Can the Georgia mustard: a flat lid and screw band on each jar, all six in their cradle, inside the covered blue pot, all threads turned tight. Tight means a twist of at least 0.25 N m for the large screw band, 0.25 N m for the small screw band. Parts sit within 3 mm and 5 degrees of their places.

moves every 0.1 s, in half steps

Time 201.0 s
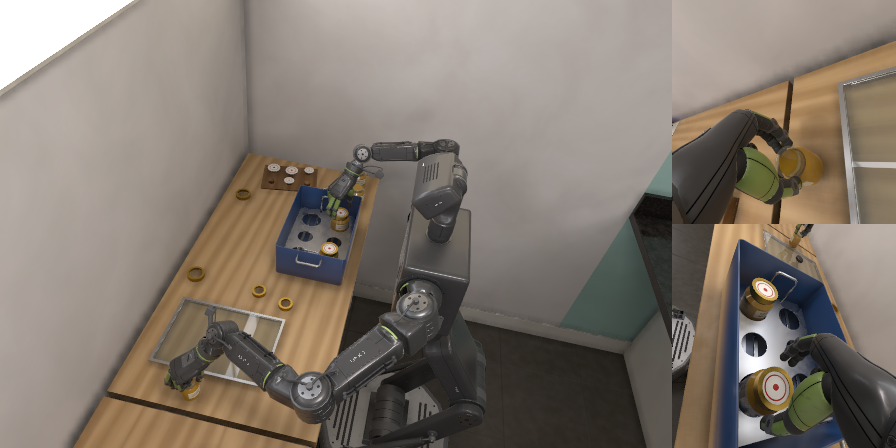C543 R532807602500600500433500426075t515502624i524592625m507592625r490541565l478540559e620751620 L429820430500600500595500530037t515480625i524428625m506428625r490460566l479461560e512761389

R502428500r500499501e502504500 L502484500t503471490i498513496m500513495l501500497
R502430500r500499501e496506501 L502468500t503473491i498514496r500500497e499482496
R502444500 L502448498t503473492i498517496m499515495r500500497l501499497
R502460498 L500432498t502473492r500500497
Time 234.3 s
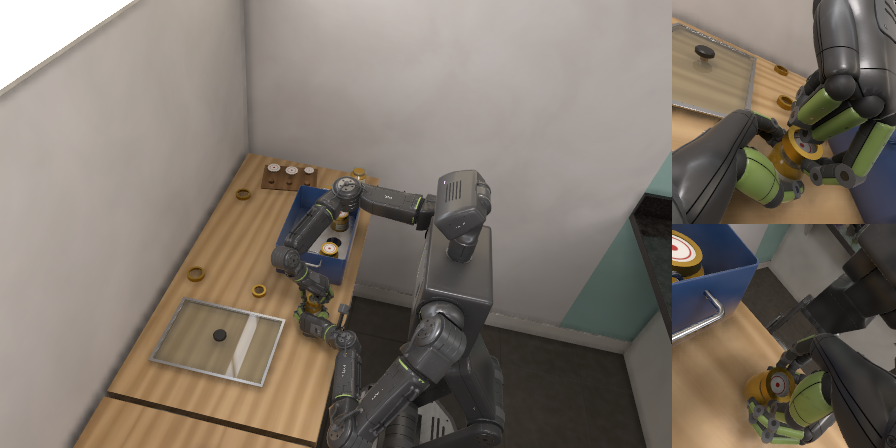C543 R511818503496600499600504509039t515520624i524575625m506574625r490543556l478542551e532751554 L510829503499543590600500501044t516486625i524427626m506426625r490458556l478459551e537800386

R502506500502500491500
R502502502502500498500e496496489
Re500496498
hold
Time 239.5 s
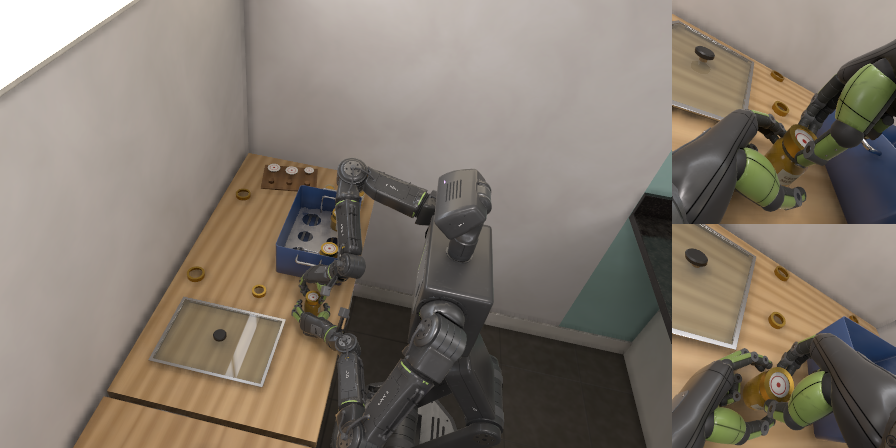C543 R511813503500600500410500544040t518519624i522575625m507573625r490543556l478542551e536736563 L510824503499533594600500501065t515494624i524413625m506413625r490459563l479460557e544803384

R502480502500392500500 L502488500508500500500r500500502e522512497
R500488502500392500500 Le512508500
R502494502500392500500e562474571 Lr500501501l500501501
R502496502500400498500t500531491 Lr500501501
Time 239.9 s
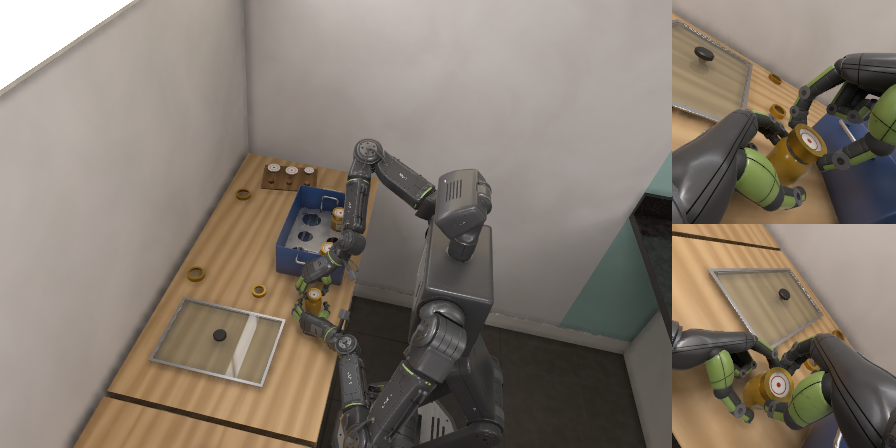C543 R512811503500600501406500466040t518519624i522575625m507573625r490543556l478542551e548729580 L510823503499530596600500501065t515493624i524414625m506414625r490459565l478460559e547805383

R502498500498406498500e531446512
R500498498498426498500 L502498498
R498494498498456500500
R498494498498474500500
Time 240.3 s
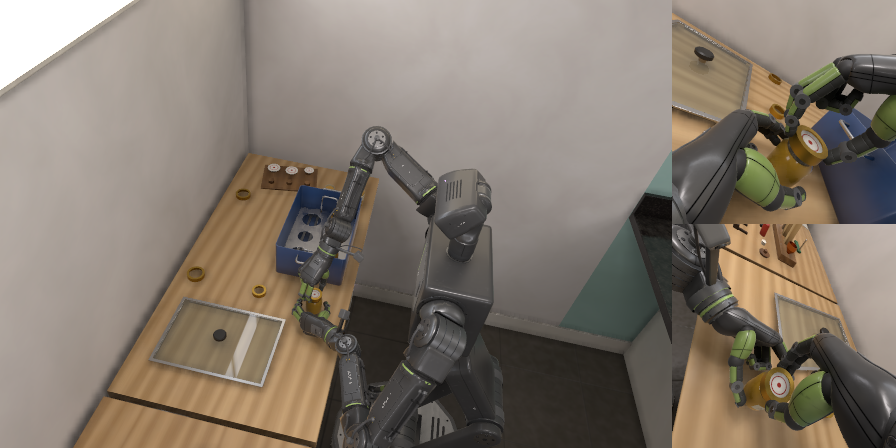C543 R512811503500600500437500423040t516519624i522574625m507573625r490543556l478542551e552718579 L510823503499530596600500501065t515493624i524414625m506414625r490460566l478461559e547805383

R502498500500478498500
R504498501500478498500e490454453
R502496498500480502500
R499498496500480502500t500531491i499484497e504558548
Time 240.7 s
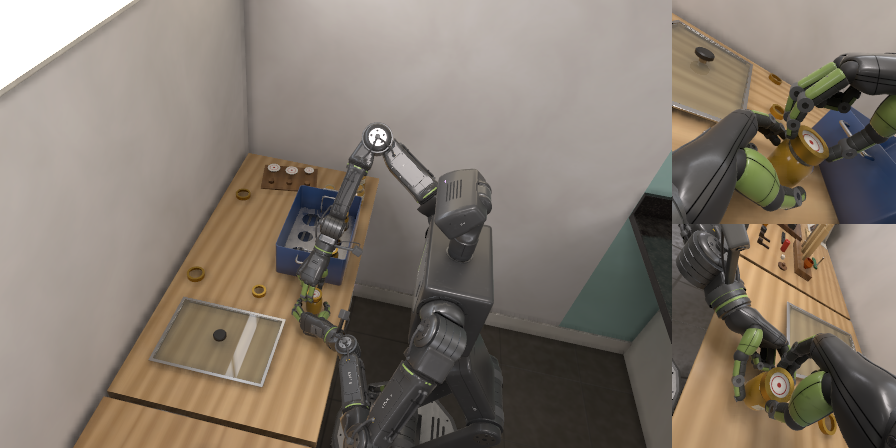C543 R512810503500600500450500414040t516519624i522574625m507573625r490543556l478542551e551711572 L510823503499529596600500501065t515493624i524414625m506414625r490460566l478461559e547805383

R502498502500480500500
R503498505500478500500e509574551
R504496501500478500500
R504498497500468500500e502574530
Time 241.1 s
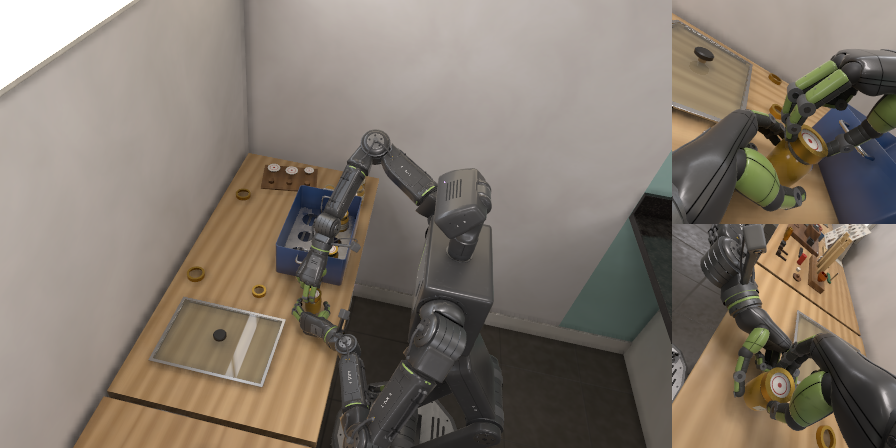C543 R511811503500600500463500407040t514520624i523574626m507574625r490543556l478542551e552725582 L510823503499530595600500501065t515493624i524414625m506414625r490460566l478461559e547805383

R504498497500446500500e497604525
R502498500498428500500e490616512
R502496502498414500500
R502494500498402500500
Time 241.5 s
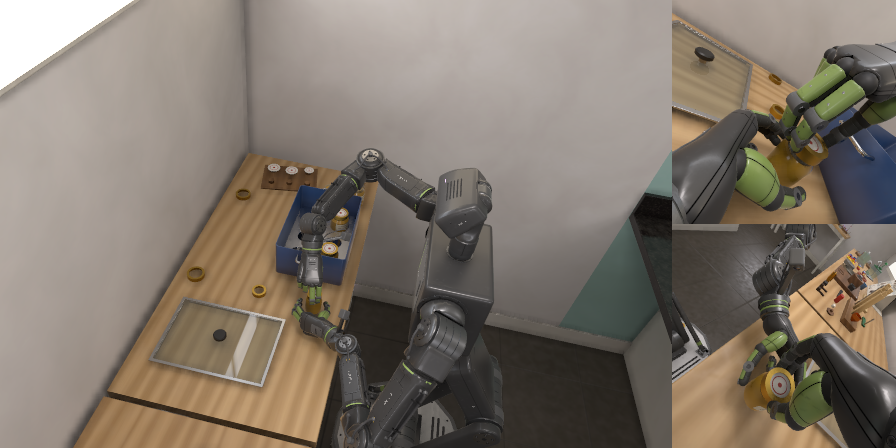C543 R511811504500600500511500401040t514520624i523574626m507574625r490543556l478542551e550745585 L510823503499530595600500501065t515493624i524414625m506414625r490460566l478461559e547804383

R502496498500392500500 L502498502
R501496496500390500500t504530491i499484496m499485495 L503496504e501510506
R504496497500392500500e444506416 L504498507e506516509
R504496499500394502500e450492414 L504498511e507516513
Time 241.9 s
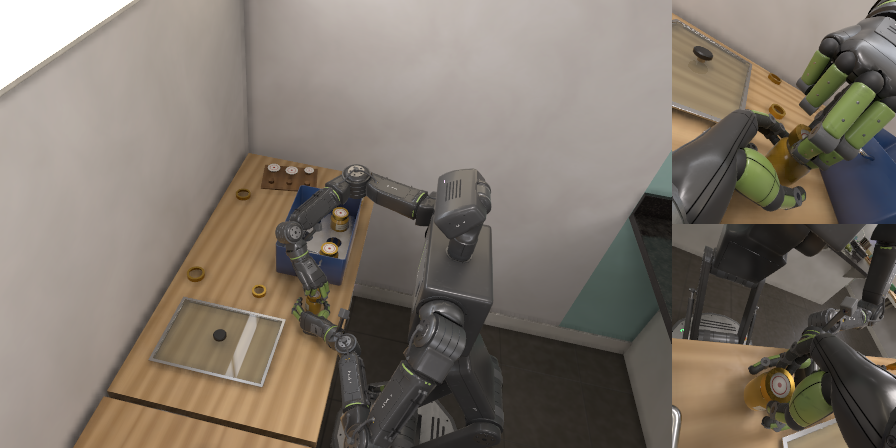C543 R512811503501600499578499438039t515520624i524574626m507574625r490543556l478542551e539751570 L510823504499530596600500501065t515493624i524414625m506414625r490460566l478461559e548806384

R502494500500412502500e462480426 L503496514
R500496500502440502500 L500498512
R500496502502468502500 L502498508
hold
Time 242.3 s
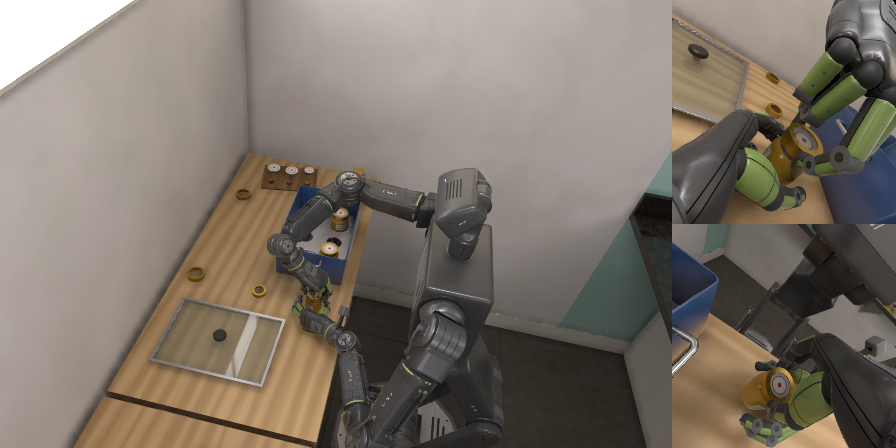C543 R511811503500600499598499480039t515520624i524574625m507574625r490543556l478542551e533749559 L510823506499529596600500501065t515493624i524414625m506414625r490460566l478461559e549807386

hold
hold
Lt500498500i500502500m500501500
Lt500487500i500513500m500512500
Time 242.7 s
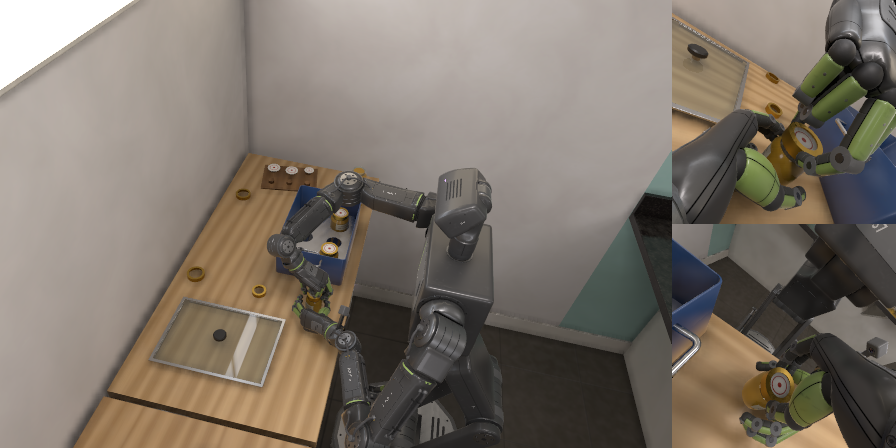C543 R512811503500600500598500481039t515520624i524574625m507574625r490543556l478542551e533748559 L510823506499530596600500501063t515492624i524415625m506414625r490460566l478461559e549807386

hold
Lt500489500i500512500m500512500
Lt500503500i500512500m500512500
Lt500496499i500501500m500502499l501500500
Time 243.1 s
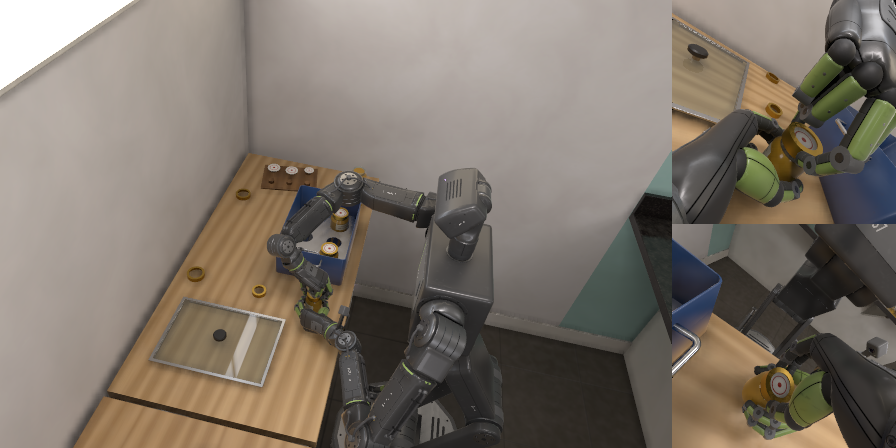C543 R512810503500600500598500481039t515520624i524574625m507574625r490543556l478542551e533748559 L510823506499530596600500502042t515486625i524430626m507428626r490460566l478461559e549807386

R502498502500502500500 Lt501483497i499503499m500505498r500500498l501499498
R502498502500520500500 Lt502469493i498506498m499508496r500500497
R502498502500542500500 Lt503470493i499510497m499512496r500500497l501500497
R504498501500566500500e523500550 Lt503470492i499514497m499516495r500500497l500500498
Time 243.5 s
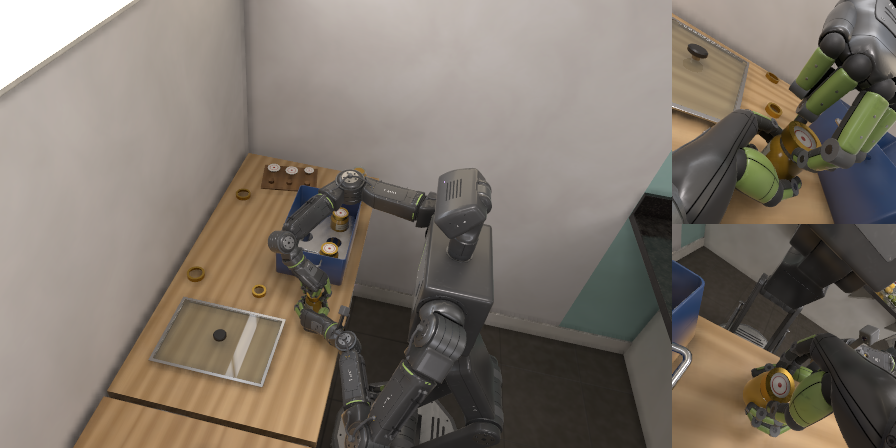C543 R511811503500600500592500461039t514520624i524574625m507574625r490543556l478542551e535749562 L510823506499530596600500501038t515480624i523429625m506426625r490460563l479460557e549807386

R504498501500586500500 Lm500517495r500500497l500500498
R504498501500598500500 Lr500500497l500500498
R504496501500602500500e551488577 Lr500500497l501499498
R504500501500604500500 Lt503474493i498512497m499514495l500499498
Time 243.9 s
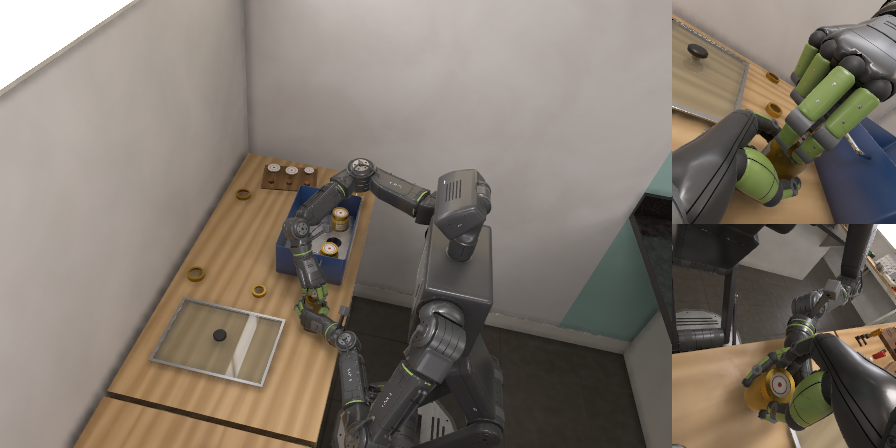C543 R511811503500600501544500410039t514520624i524574625m507574625r490543556l478542551e543748577 L510823506499530595600500501037t514480624i524430625m507426625r490460559l479460554e548808386

R502498500500604502500 Lt503478495i499509498m499513496r500499497l500499498
R502500500498594500500t506530491e544464546 Lt504475494i499511497m499514496l500500498
R502498500498582500500e530442525 Lt504472493i499513497m499516495l500499498
R502498500500574502500 Lt504475494i498511497m499514496r499499499
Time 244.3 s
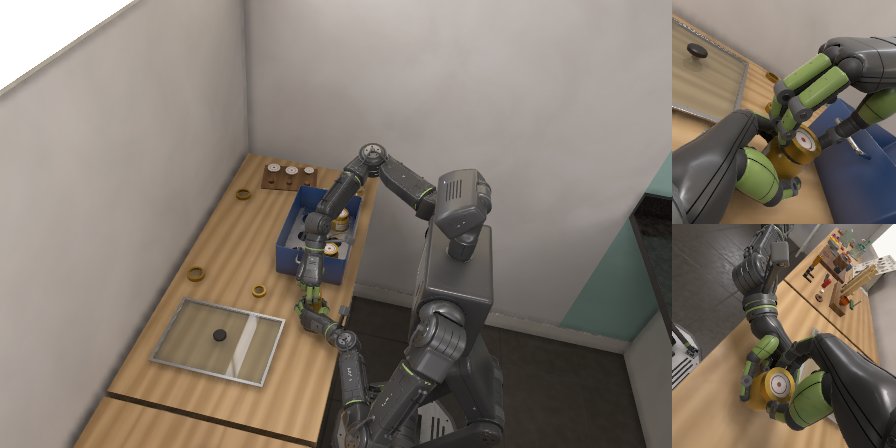C543 R511811503500600500480500402039t515520624i524574625m507574625r490543556l478542551e552740586 L510823506499530596600500501037t514480624i524430625m507426625r490459557l478459551e548808386

R502498500500564502500 Lt504477495i498510498m499513496
R504500499500556500500e505458495 Lt504479495i499509498m499512496r499499499
R504500499500552500500e505496503 Lt504477495i499510498m499513496r500498499
R504500499500556500500e505542513 Lt504474493i499512497m500515495
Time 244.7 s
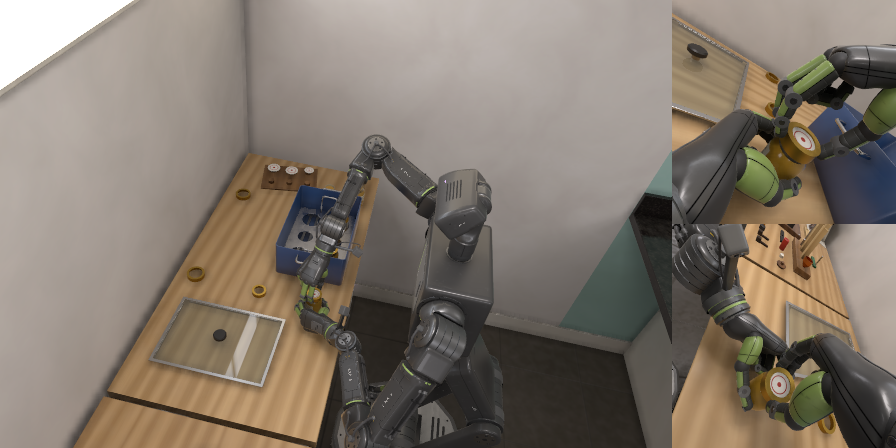C543 R512811503500600500443500418039t515520624i524574625m507574625r490543556l478542551e554731586 L510823506499529596600500501038t514481624i524430625m506426625r490457556l478458551e548808386

R504500499500568500500e504570518 Lt504471492i499513497m500516495
R502498500500580500500 Lt504470492
R500498500500592500500
R500496498500600502500
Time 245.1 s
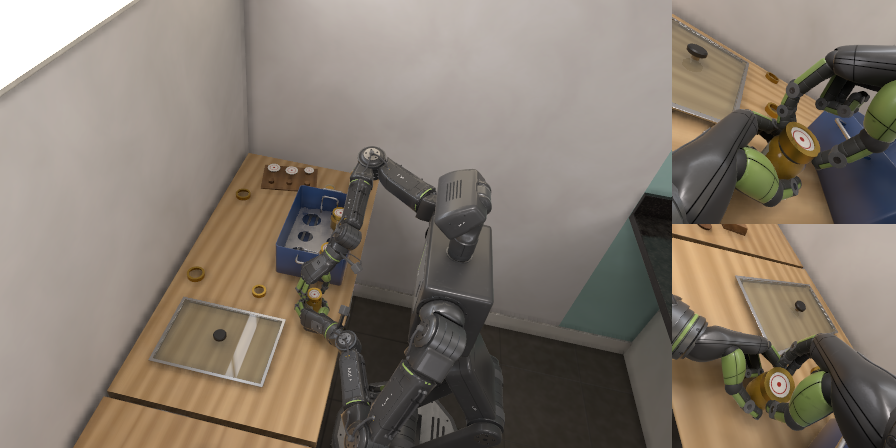C543 R512811503501600499407500464039t516520624i524574625m507573625r490543556l478542551e552743586 L510823506499530596600500501037t515480624i524430625m507426625r490457556l478458551e548808386

R500498498500604502500e440532435 Lt504475494i498510497m499514495
R502498500500606500500 Lt503480496i498509498m499512496
R502498500502598500500e442524416
R504500499502586500500e451512422 Li499509498
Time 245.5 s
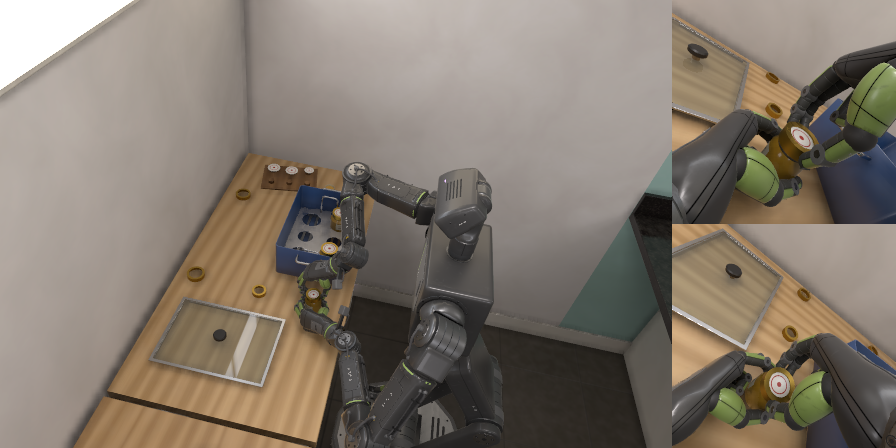C543 R511811503500600499406500535039t516520624i524574625m507573625r490543556l478542551e540749572 L510823506499529596600500501038t515481624i523430625m506427625r490457556l478458551e548807386

R504496499502568500500e462490436
R504498501502548500500e476482452
R502496502502536500500e484476460
R503498504502534500500e486478464 Lt502478495i499510498m500512496
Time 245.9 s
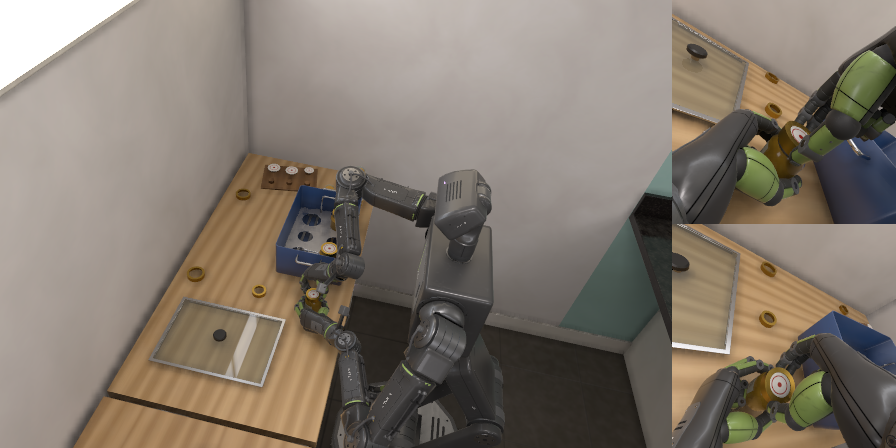C543 R511811503500600499424500564039t513520624i524574625m507574625r490543556l478542551e534746561 L510823506499530596600500501036t516479624i523430625m506427625r490457556l478458551e548808386

R503498504502534500500e488486470 Lt502475493i499511497m500514495e504500501
R502494502500534500500e490488471 Lt502472492i499512497m499515495
R502498502500524500500t509531491
hold
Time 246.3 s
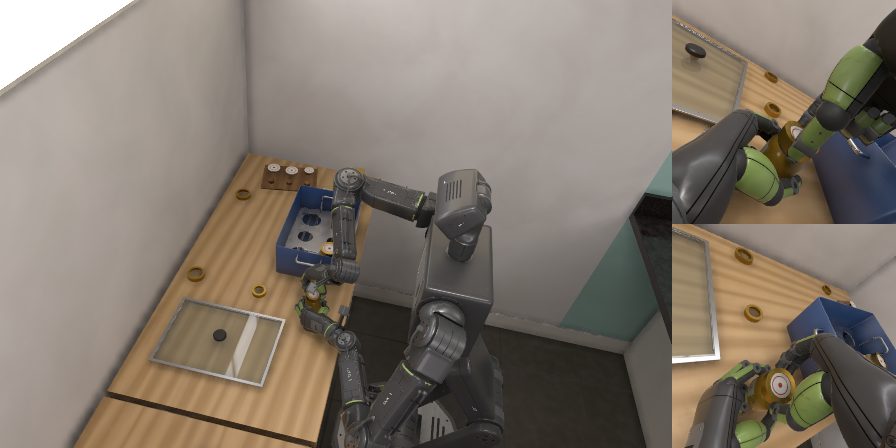C543 R511811503500600500437500578039t511520624i525573625m507574625r490543556l478542551e532743556 L511823506500530595600500500035t516479624i524431625m506428625r490456556l478458551e548807386

hold
R502496502500500500500t512531491 L502498502500500500500
hold
hold
hold
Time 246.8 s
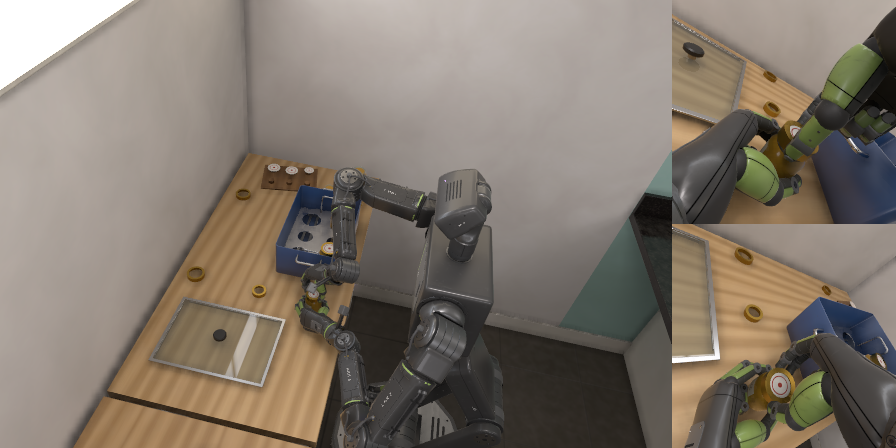C543 R511811503500600500436500577039t513519624i525573625m507574625r490543556l478542551e532743556 L511823507501530595600500499035t516479624i524431625m506428625r490456556l478458551e548807386

hold
R502498502500506500500t511532490i496484496
R502498502500510500500
L502498500
hold
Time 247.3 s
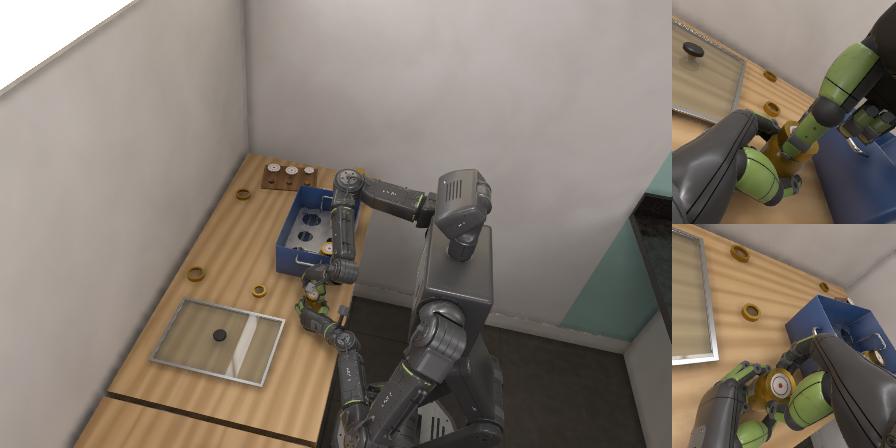C543 R511811503500600500439500579039t515519624i523573625m507574625r490543556l478542551e532744556 L511823507501530595600500499035t516479624i524431625m506428625r490456556l478458551e548807386

R504496501500504502500 Lt501473492m500515494
hold
hold
R502498502500492500500 Lt500479495i499509498m499512496
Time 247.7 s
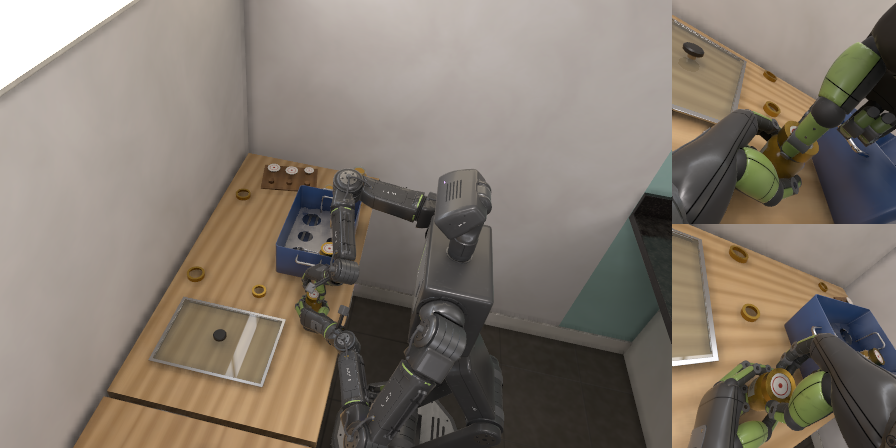C543 R512811503499600500440500580039t516519624i523573625m507574625r490543556l478542551e532744555 L511823507501530595600500499035t515479624i524431625m507428625r490456556l478458551e548807386

R502498502500482500500 Lt500493499i500503499m499504499
R502496502500480500500 Lt500501500i500499500m500499500
R502496502500484500500t506531490i498485496 Lt500503500i500497500m500497500
R502496502500492500500t503531491 Lt500504500i500495500m500495500
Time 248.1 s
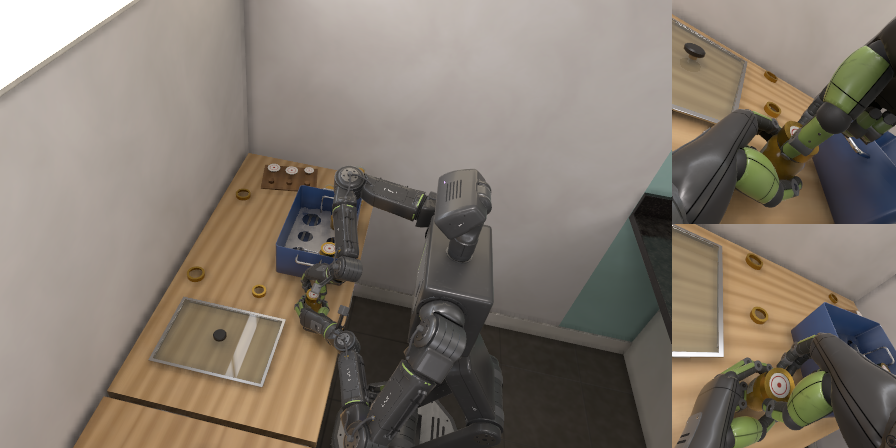C543 R512811503500600500429500571039t522519624i523574625m506573625r490543556l478542551e533743558 L511823506500530595600500500039t515482624i524429625m507426626r490456556l478458551e548807386

R502496500 Lt500516500i500480500m500484499r500502504l500502504
Rt498531491 Lt500519500i500479500m500483499r500503506l500501503
Lt500513500i499485500r500501504l501502506
Rt497531491i499484497m500487496 Lt500504500m500495500r500503504l501501504
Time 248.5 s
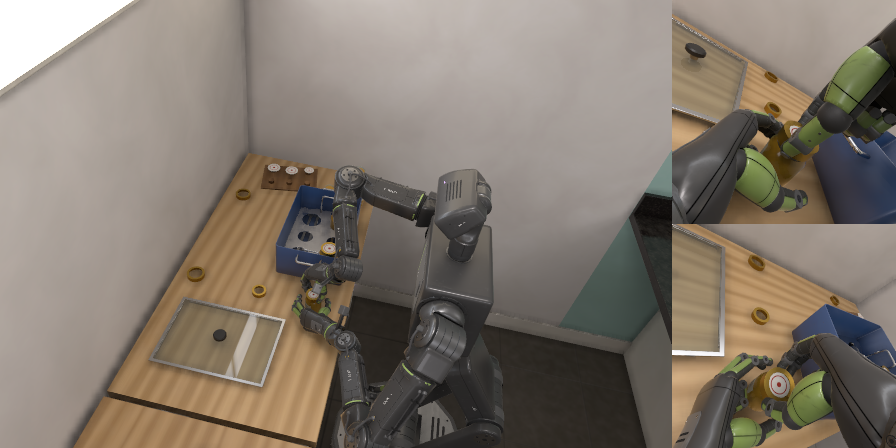C543 R512811503500600500429500570039t521520624i522574625m506573625r490543556l478542551e533742558 L511823506500530595600500500075t515499624i524409625m507409625r490459561l478460555e548808386

Li500499500r500502505l500500503
Rt497531491 Lr500502505l500500502
R502498500498498500500 Lr500500504l500500502
Lr500499504
